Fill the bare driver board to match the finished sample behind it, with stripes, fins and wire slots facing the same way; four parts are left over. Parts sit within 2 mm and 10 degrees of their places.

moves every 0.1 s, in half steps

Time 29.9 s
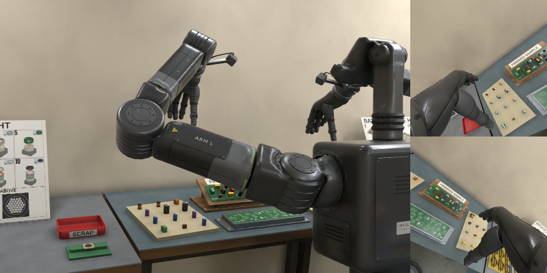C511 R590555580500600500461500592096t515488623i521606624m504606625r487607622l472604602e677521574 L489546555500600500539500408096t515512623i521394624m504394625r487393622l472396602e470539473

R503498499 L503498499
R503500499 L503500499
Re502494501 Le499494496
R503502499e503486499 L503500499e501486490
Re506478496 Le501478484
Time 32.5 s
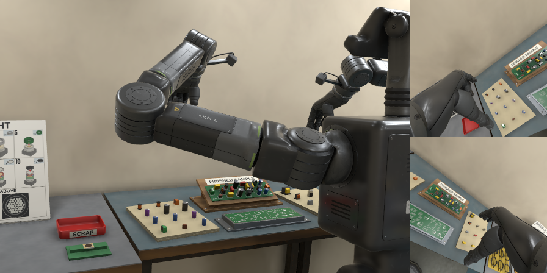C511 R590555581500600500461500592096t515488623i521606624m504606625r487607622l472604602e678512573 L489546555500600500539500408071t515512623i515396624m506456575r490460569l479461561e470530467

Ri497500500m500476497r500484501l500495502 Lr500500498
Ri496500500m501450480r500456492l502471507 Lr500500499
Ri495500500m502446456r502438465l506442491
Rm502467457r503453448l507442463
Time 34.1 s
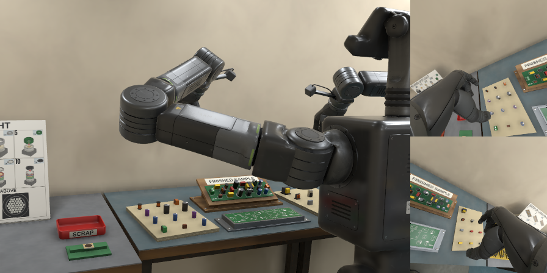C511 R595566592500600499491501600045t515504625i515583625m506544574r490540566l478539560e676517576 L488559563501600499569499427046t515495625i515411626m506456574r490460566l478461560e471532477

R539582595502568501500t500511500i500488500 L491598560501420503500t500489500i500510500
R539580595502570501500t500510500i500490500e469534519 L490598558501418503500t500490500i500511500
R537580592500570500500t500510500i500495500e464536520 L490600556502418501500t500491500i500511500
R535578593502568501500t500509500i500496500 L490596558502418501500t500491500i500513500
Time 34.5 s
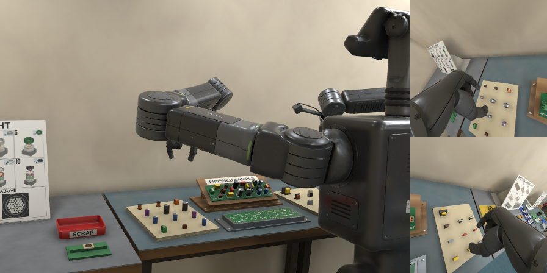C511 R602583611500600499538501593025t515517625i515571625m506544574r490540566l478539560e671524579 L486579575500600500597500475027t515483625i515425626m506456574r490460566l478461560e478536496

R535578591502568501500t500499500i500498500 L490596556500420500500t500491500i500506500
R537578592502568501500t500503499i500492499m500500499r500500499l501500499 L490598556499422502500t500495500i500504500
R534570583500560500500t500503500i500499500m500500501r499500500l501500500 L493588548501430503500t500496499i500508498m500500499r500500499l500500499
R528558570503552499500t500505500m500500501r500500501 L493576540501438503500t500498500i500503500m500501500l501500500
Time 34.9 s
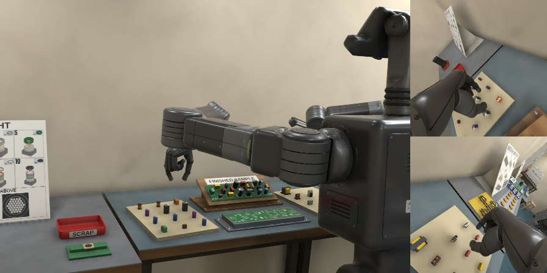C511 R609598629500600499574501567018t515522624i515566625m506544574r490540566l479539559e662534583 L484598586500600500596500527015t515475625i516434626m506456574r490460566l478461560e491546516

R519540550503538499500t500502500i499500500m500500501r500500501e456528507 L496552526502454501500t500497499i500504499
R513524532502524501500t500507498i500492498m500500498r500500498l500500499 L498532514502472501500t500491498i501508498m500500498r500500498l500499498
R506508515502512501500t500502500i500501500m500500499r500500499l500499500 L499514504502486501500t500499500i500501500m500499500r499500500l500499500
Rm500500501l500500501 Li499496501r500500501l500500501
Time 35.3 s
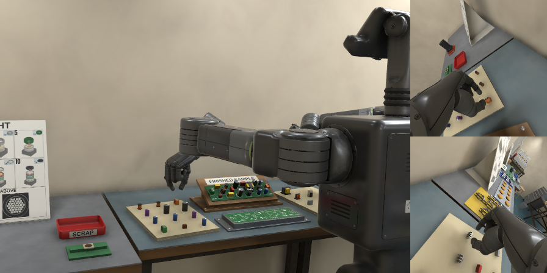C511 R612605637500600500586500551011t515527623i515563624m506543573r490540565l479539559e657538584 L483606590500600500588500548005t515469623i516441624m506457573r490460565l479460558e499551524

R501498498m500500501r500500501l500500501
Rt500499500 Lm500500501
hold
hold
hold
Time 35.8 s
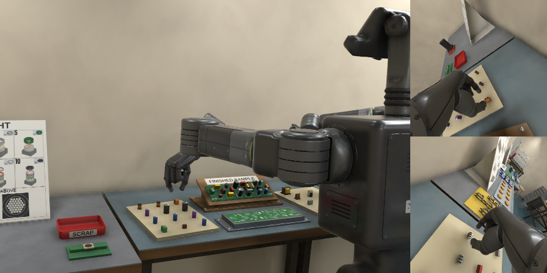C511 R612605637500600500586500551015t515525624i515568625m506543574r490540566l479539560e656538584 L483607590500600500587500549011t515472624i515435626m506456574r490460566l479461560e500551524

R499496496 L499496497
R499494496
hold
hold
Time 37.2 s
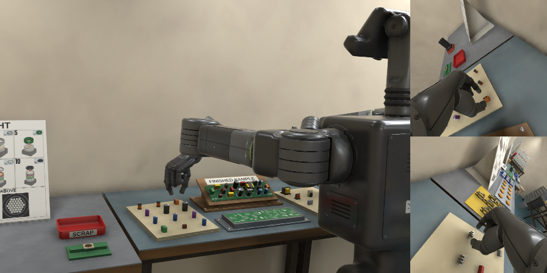C511 R613608637500600500586500551016t515525624i515568625m506543574r490540566l479539560e657540584 L483610590500600500587500549011t515472624i515435626m506456575r490460566l479461560e500552524

R503528499 L501532498
R501524498 L501524498500500500500
R499516497 L503516497
R501508498 L501508496
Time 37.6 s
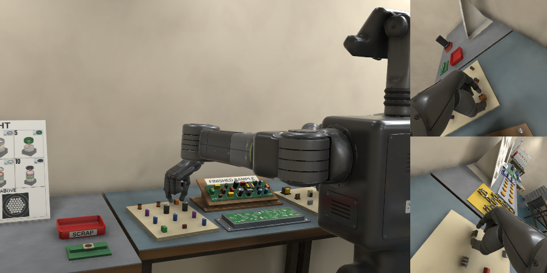C511 R613614638500600500586500551016t515525624i515568625m506543574r490540566l479539560e656543584 L483616590500600500587500549011t515472624i515435626m506456575r490460566l479461560e500555524

R501502498 L501502498
L501500498
hold
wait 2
Rt500505500i500496500 Lt500495500i501505500
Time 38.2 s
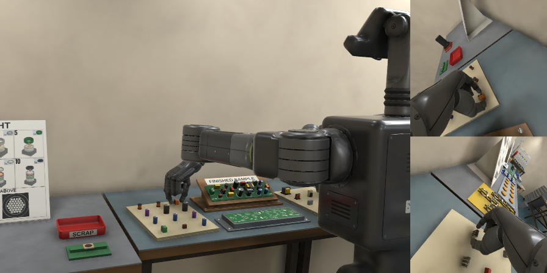C511 R613614638500600500586500551016t515525624i515568625m506543574r490540566l479539560e656544584 L483616590500600500587500549011t515472624i515435626m506456575r490460566l479461560e501556524

hold
Ri500495500 Lt500495500i501506500
Rt500504500i500495500 Lt500496500i500506500
Ri500495500 Lt500496500i500505500
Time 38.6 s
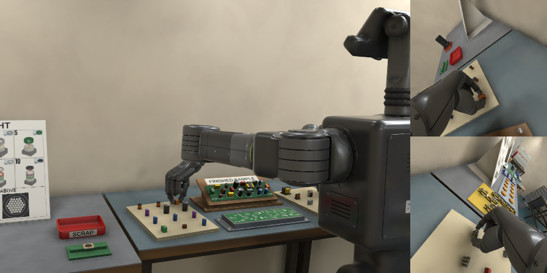C511 R613614638500600500586500551008t515531624i516563626m506543574r490540566l479539560e656544584 L483616590500600500587500549003t515467624i516441626m506456574r490460566l479461560e501556524

Rt500503500i500495500 Lt499500500i500502500
Rt500502499i500496499 Lt500494498i501507497m500500499r500500499l500500499
Rt500509497i501491496m500500498r500500498l500500498 Lt501487496i502513495m500500497r500500497l500500497
Rt501515495i502485494m500500497r500500497l501500497 Lt502483494i503517493l501500497
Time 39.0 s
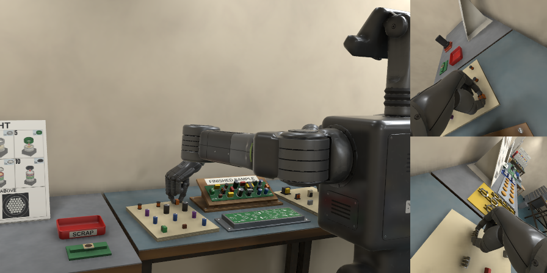C511 R613614638500600500586500551006t515531624i516560625m506543574r490540566l478539560e656544584 L483616590500600500587500549001t515466624i516443625m506456573r490460565l479461559e501556524

Rt502517494i503485494m500500497r500500497 Lt502483494i503516494m500500497r500500497
R501496498m500500497r500500497l501501497 L501496498t502483494i503517494m500500497r500500497l501499497
R501492498t502516495m500500497r500500497 L501492498m500500497
R501482498m500500497r500500497l500500498 L501482498i503517493m500500497r500500497l500500498
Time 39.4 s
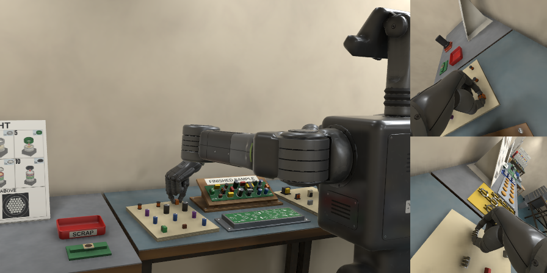C511 R613614638500600500586500551004t515533624i516560625m506544570r490540562l479540556e656543585 L483616590500600500587500549000t515465624i516443626m506456569r490460561l479460555e501556524

R501470498m500500497r500500497l500500498 L501470498m500500497r500500497l500500498
R501464498 L501464498
R501466498m500500497r500501497l500501498e501480498 L501466496m500500497r500499497l500499498
R501474498 L501474496
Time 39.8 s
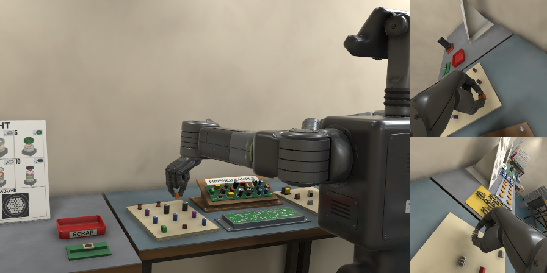C511 R613608638500600501586500551004t515533624i517560625m506544566r490540559l479540553e657540584 L483610590500600500587500548000t514465624i519444626m506456566r491460558l479460553e500553524

R501486498498500499500m500500497l500501498 Lt503483494m500500497
L499494497t504483494m500499498r499499499l500499499
Rm500501498r500501499l500501499
hold
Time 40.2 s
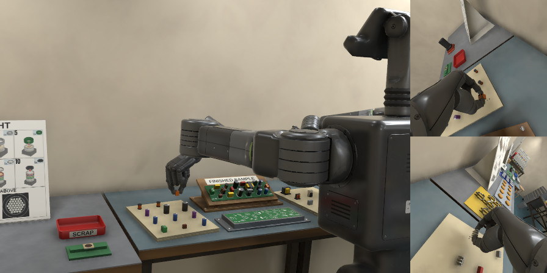C511 R613607638500600500586500551004t515533624i517560625m506544563r490541557l478541552e657539584 L483609590500600500587500548000t515465624i519444626m506455563r490458557l478459551e500552524

L501496496500502500500r500499499
Rr499501499 L508484496500512500500
L516468497500526500500
L533450496500546500500e470466476
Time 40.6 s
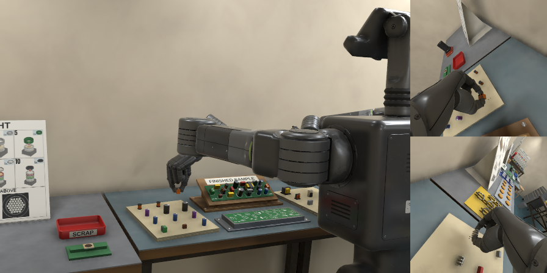C511 R613607638500600500586500551005t515533624i517560625m506545563r490542556l478542551e657539584 L485606590500600500591500541000t515465624i519444626m506455563r490458556l478458551e497551522

L548438495500562500500t505483494r500499500e464456467
L566432492500574500500
L576438493500578500500
L585446492500580500500
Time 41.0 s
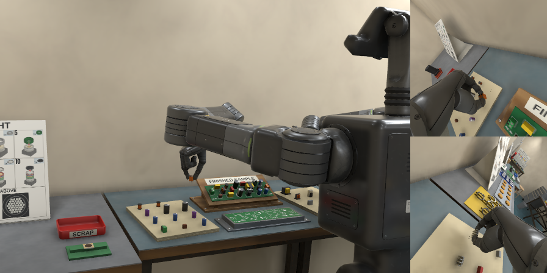C511 R613607638500600500586500551005t515533624i517560625m506545563r490542556l478542551e657539584 L496594589499600500600501495001t516465624i519444626m506455563r490457556l478458551e490543515

L589456493500578500500
Rt503516495r500501500 L593466492500578500500e485476480
L595472491500580500500
L596478489500580500500
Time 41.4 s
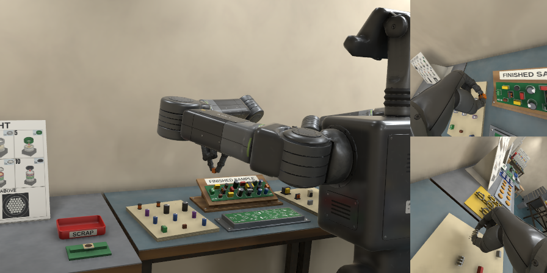C511 R613607638500600500586500551005t516533624i517560625m506545563r490543556l478542551e657540584 L514588588499600500583501444001t516465624i519444626m506455563r490457556l478458551e487538511

L595482491500580500500
L597490492500580500500e494498492
L599496492500580500500e499500497
L600502490501580498500e500506500
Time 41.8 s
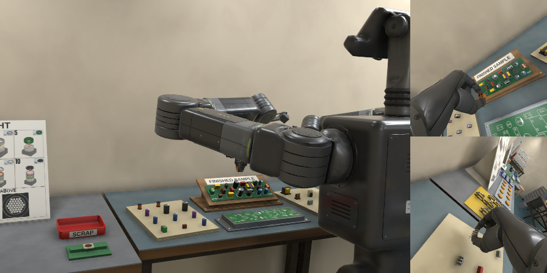C511 R613607638500600500586500551005t516533624i517560625m506545563r490543556l478542551e657539584 L533585586498600501541502409001t516465624i519444626m506455563r490457556l478458551e485537509

L598508490501578498500e501516504
L595516491501578498500e505518510
L595522493501580498500t505483494e510520516
L593530492501580498500e513526519
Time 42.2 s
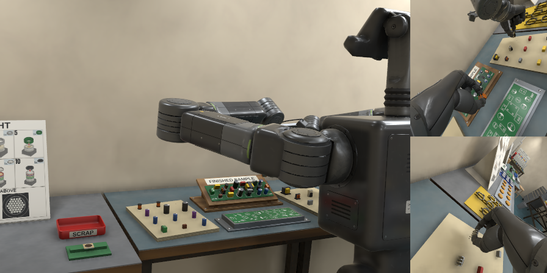C511 R613607638500600500586500551005t516533624i517560625m506545563r490543556l478542551e657539584 L552588584499600502489502401001t517465624i519444626m506455563r490457556l478458551e487540511

L589540491501580498500e516532522
L580550493501576498500
L570558493501574498500
L554560495501566498500
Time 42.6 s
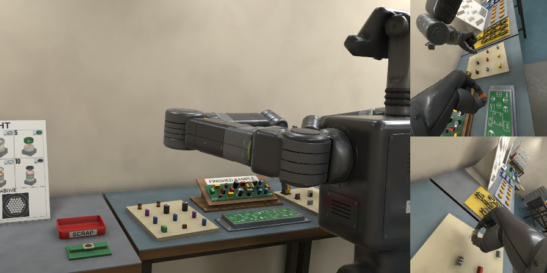C511 R613607638500600500586500551005t516533624i517560625m506545563r490543556l478542551e657539584 L569597583500600502440502420001t519465624i519444626m506455563r490457556l478458551e491547516

L539552496501554498500
L524538497501536498500
L513522498501522498500
L505510497
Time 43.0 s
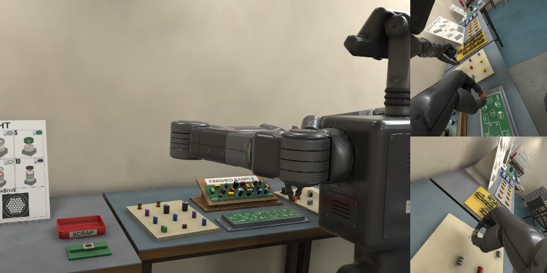C511 R613607638500600500586500551005t516533624i517560625m506545563r490543556l478542551e657539584 L575606583502600502420503440001t519465624i519444626m506455563r490457556l478458551e494553519

hold
hold
L499498497500500500500
hold
Lt501483494i500516493
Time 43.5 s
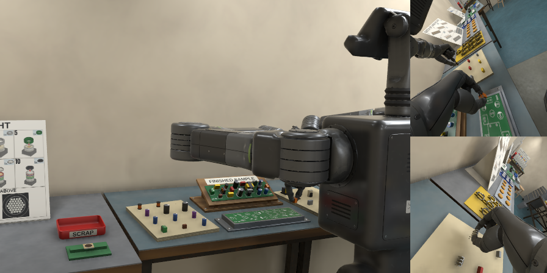C511 R613607638500600500586500551005t516533624i517560625m506545563r490543556l478542551e657539584 L575606582502600502419503442001t519465624i519444626m506455563r490457556l478458551e494554519

hold
hold
hold
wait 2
L499508497499532502500
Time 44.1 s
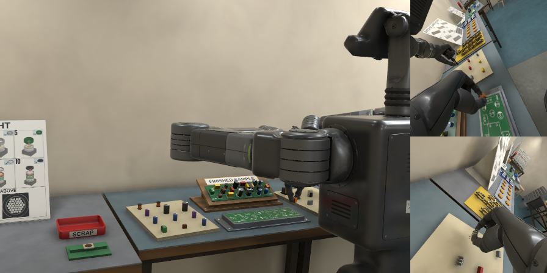C511 R613607638500600500586500551005t516533624i517560625m506545563r490543556l478542551e657539584 L575606582502600502419503441001t519465624i516444625m506455563r490457556l478458551e494554519

L501520498501560504500
L502526501501564503500t500483494
L503524499499548502500
L501516498500526500500
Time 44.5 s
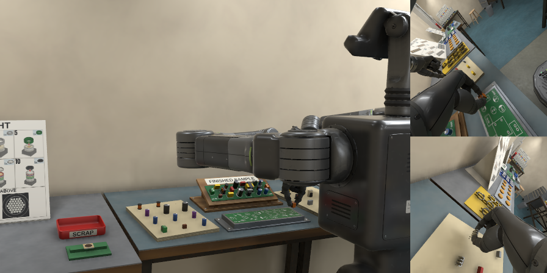C511 R613607638500600500586500551005t516533624i517560625m506545563r490543556l478542551e657539584 L575611583501600502403501474001t518465624i516444625m506455563r490457556l478458551e498559522

L499512497
L499506497
L501506498t499483494i503516494
L500504500
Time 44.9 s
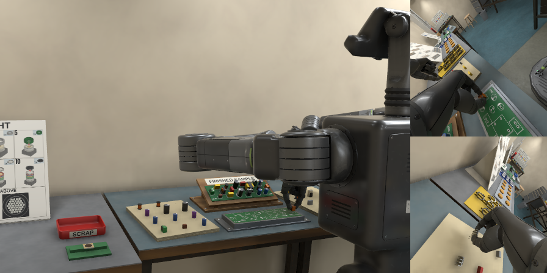C511 R613607638500600500586500551005t516533624i517560625m506545563r490543556l478542551e657539584 L575613583501600502402501478001t518465624i516444625m506455563r490457556l478458551e499561522

L500504500
hold
hold
hold
L499502497
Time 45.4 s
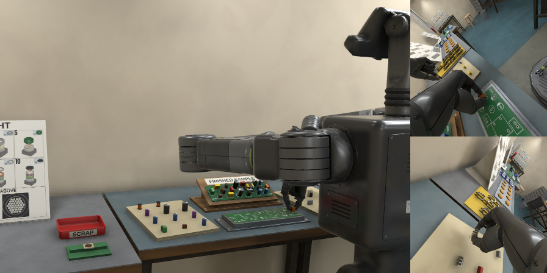C511 R613607638500600500586500551005t516533624i517560625m506545563r490543556l478542551e657539584 L575614583501600502402501478001t517465624i517443626m506455563r490457556l478458551e499561522

L499504496
hold
hold
Lt500488496i502513495
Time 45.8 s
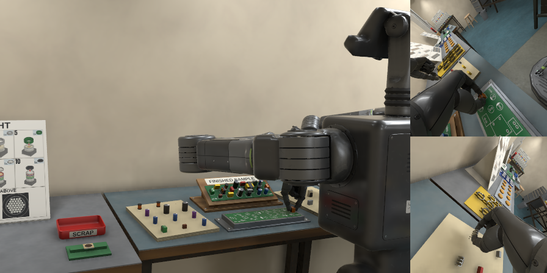C511 R613607638500600500586500551005t516533624i517560625m506545563r490543556l478542551e657539584 L575614583501600502402501478001t517465624i517443626m506455563r490457556l478458551e499562522

Lt500496499i500504499
Lt500501500i500499500
Lt500501500i500499500
Lt500502500i500498500
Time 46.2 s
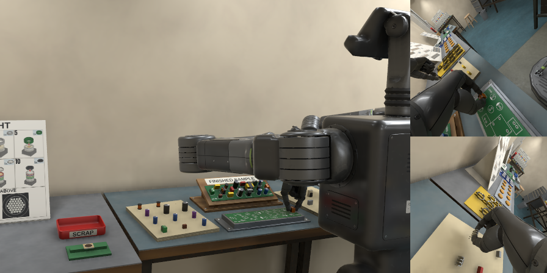C511 R613607638500600500586500551005t516533624i517560625m506545563r490543556l478542551e657539584 L575615583501600502402501478004t517467624i516442626m506455563r490457556l478458551e499562522

Lt500502500i500498500
Lt500505500i499493500m500500502r500501501l500501501
Lt499504500m500499504r500500503l500501504
Lt499502500i499496500m500500505r500501504l500501503
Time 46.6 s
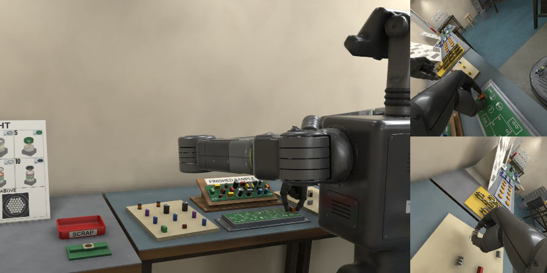C511 R613607638500600500586500551005t516533624i517560625m506545563r490543556l478542551e657539584 L575615583501600502402501478011t516471624i516435626m506454566r490457558l478460554e499562522

Lm500502507r500503505l501501506
L501496498t499500500r500503504
L501492498m500501504r500502504e501488504
L501484498m500500502r500500502l500500502e501484504
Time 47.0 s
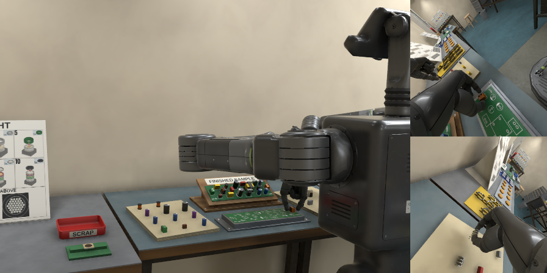C511 R613607638500600500586500551005t516533624i517560625m506545563r490543556l478542551e657539584 L575614583501600502402501478011t515471624i515435626m506457572r490461564l479460558e499561522

L499470497m500500502r500500502
L499458497
L498456499r500499502
L501464498
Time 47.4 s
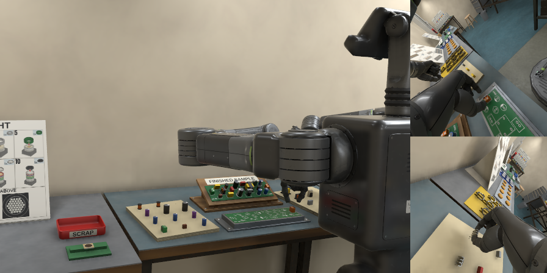C511 R613607638500600500586500551005t516533624i517560625m506545563r490543556l478542551e657539584 L575607583501600502402501478011t515471624i515435626m507457574r490460566l479460559e498557522

L501478498
hold
hold
hold
R493492489500486500500 L487492494499494502500t500503500i500497499
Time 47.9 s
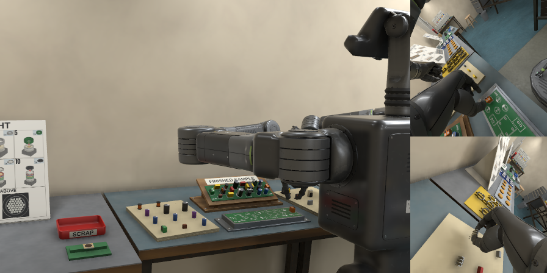C511 R613607638500600500586500551005t516533624i517560625m506545563r490543556l478542551e657539584 L575605583501600502402501478011t515471624i515435626m507457574r490460566l479460559e498556522

R483486480502470501500t503516495i501486495 L475486488499488502500
R471480465502448501500 L454480474500478500500t500503500
R460480453500432500500 L438482463500470500500
R453480445500422500500e540476492 L428482457500464500500e436478431
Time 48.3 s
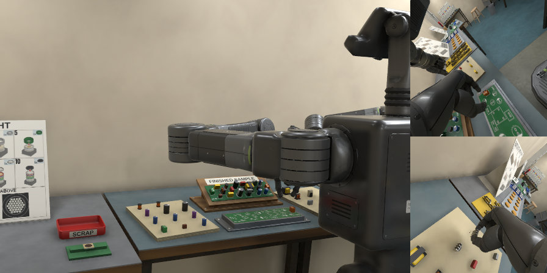C511 R608604632500600500566500575005t518533624i516560625m506545563r490543556l478542551e663536583 L567602579500600501406500465015t515475624i515432625m507457574r490460566l479460559e491554516

R450484442500416500500e540478492 L424486456500462500500e440476426
R450486440500414500500e541482490 L421488459500460500500e443480423
R452490440500414500500e539490492 L419492465500462500500e451486423
R452492442499414502500e539496492 L416492473498462499500
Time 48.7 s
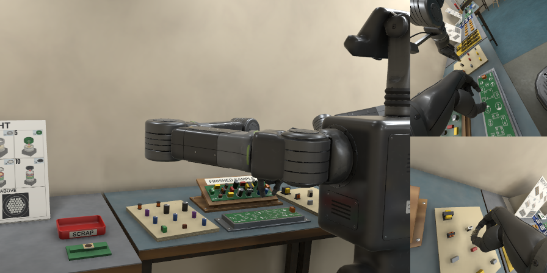C511 R598602621501600500514500599005t518533624i516560625m506545563r490543556l478542551e670533582 L551600571500600502419501442015t515475624i515432625m507457574r490460566l479460559e479550500

R451492444499414502500t500515495e532496492 L414494480498462499500
R450492442499414502500 L412496486498462499500
R450494442500416500500 L413496490500462500500
R450496442499414502500 L412498499499460502500
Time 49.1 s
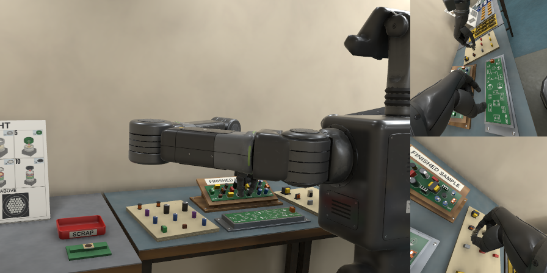C511 R588601610500600500457500590005t517533624i516560625m506545563r490543556l478542551e676532580 L534600569500600501436501423015t515475624i515432625m507457574r490460566l479460559e473548487

R452498442499414502500e507500498 L413498503499462502500
R452498442499414502500e500496500 L413500509500462500500
R452498442499416502500e484496503 L412500513500462500500
R450500442499414502500 L412502518500460500500
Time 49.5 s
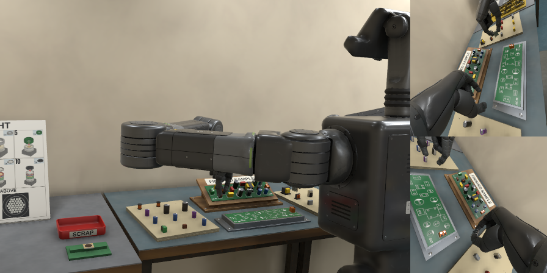C511 R578601598500600501414500551005t517533624i516560625m506545563r490543556l478542551e675532580 L516600570500600501459500409015t515475624i515432625m507457574r490460566l479460559e470548479

R449502443499414502500 L416504519499462502500
R451506444499416502500 L418508520499462502500
R452508447499418502500t499515495 L421508523500464500500
R461512452499428502500 L431510518500468500500
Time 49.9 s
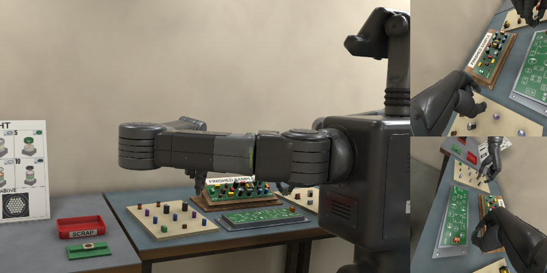C511 R568602588500600501400500496005t517533624i516560625m506545563r490543556l478542551e668537583 L500602575500600500484500401015t515475624i515432625m507457574r490460566l479460559e470549477

R469512460499440502500 L443510513500474500500e501496504
R480510472500458500500 L462508507499482502500
R490506484500476500500 L480502502501488503500
R498502493500490500500
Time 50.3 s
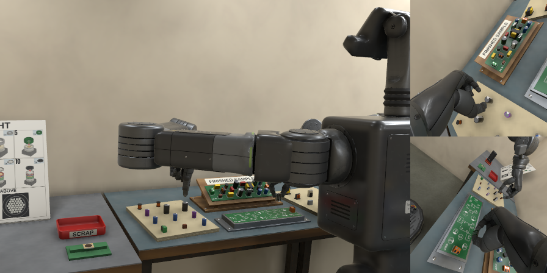C511 R563604582499600500406499465004t515533624i515561625m506545563r490543556l478542551e661544584 L491604577500600500498500400015t515475624i515432625m507457574r490460566l479460559e470548477

L501500498
L503498499500500500500
hold
hold
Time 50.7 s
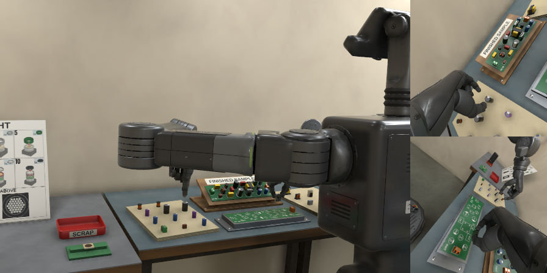C511 R563604582499600500407499464004t515533624i515561625m506545563r490543556l478542551e661544584 L490604577500600500499500400015t515475624i515432625m507457574r490460566l479460559e470548477

hold
hold
R504498499 L506496500
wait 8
R504508499499496502500 L503508499
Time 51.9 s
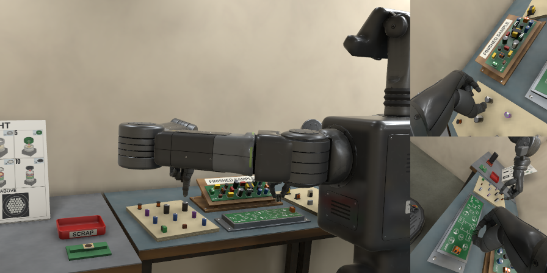C511 R563604582499600500407499464004t515533624i515561625m506545563r490543556l478542551e661544584 L491604577500600500499500400015t515475624i515432625m507457574r490460566l479460559e470548477

R505518497497494501500 L503520499
R505526497497494501500 L501532498
R504524499e496510501 L500534500
R503518499500498500500 L503532499
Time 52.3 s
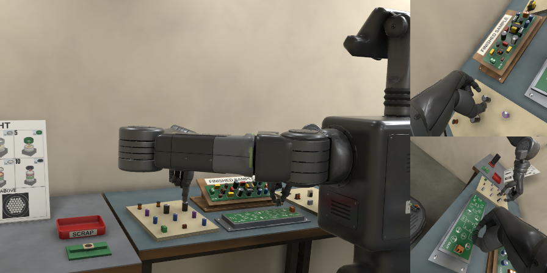C511 R563609582498600499408498461004t515533624i515561625m506545563r490543556l478542551e661547584 L491609577500600500499500400015t515475624i515432625m507457574r490460566l479460559e470551477

R503512499 L503526499
R501506498 L503518499
R502506501 L503510499
R502504501
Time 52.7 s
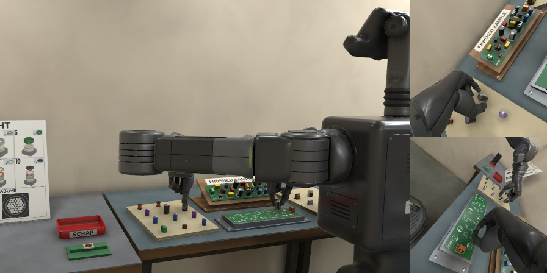C511 R563611582499600499408498461004t515533624i515561625m506545563r490543556l478542551e660548584 L491614577500600500499500400015t515475624i515432625m507457574r490460566l479460559e470552478

R503504499
hold
hold
hold
R503500499
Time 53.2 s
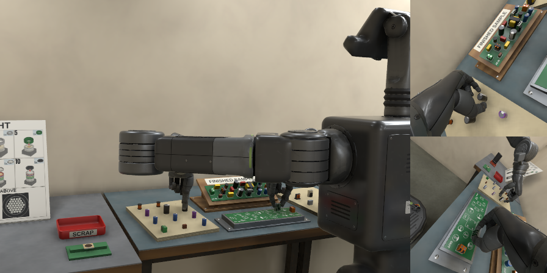C511 R563612582499600499408498461004t515533624i515561625m506545563r490543556l478542551e660548584 L491614577500600500499500400015t515475624i515432625m507457574r490460566l479460559e470552478

R503502499
hold
hold
hold
Rt501507498i501492498 Lt500494500i500503500
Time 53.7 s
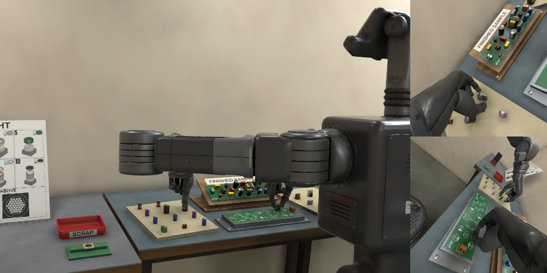C511 R563612582499600499408498461005t515533624i515561625m506545563r490543556l478542551e660549584 L491614577500600500499500400015t515475624i515432625m507457574r490460566l479460559e470552478

Rt501500500i500499500
Rt500499500i500501500 Li500503500
Rt500499500i500501500 Lt500496500i500503500
Rt500498500i500502500 Lt500496500i500503500
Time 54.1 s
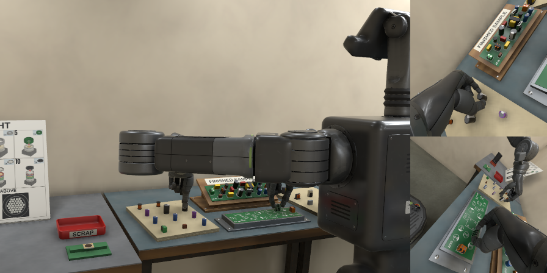C511 R563612582499600499408498461008t515531624i515563625m506545563r490543556l478542551e660549584 L491614577500600500499500400007t515468624i516436625m507457574r490460566l479460559e470552478

Rt500497500i500503500 Lt500496500i500503500
Rt500497500i500503500 Lt500501500i500504500
Rt500497500i500503500m500499503r500499502l500499502 Lt500495498i500504499r500500499
Rm500500504r500497504l501498503 Lt501488496i501510497m500500497r500500497l500500498
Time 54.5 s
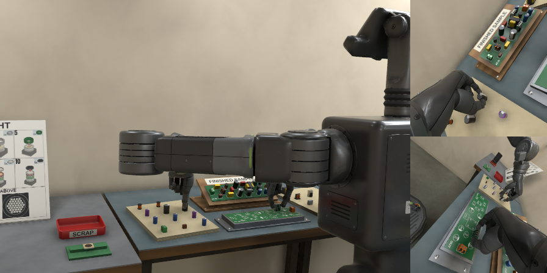C511 R563612582499600499408498461013t515528624i515566625m506544564r490542557l478541552e660549584 L491614577500600500499500400005t515467624i515438625m507457574r490460566l479460559e470552478

Rt500498501m500499504r500498506l501498506 Lt502481494i502514495
R503496499i500501500m500499507r500499504l500500504 L503496499t502483495m500500497r500500497l501500497
R503490499t500499500l500500503 L503492499i503515495m500500497r500500497
R502478501m500500505r500500502l500500502 L503482499m500500497l501499498
